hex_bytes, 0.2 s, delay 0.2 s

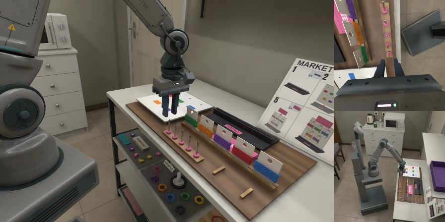R 24 304 574, 0 100 1, -83 1 -56, 24. Base. Camera 409, 2 47 88, 100 -5 0

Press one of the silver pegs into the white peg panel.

7FE8038E7800800800C79800800800
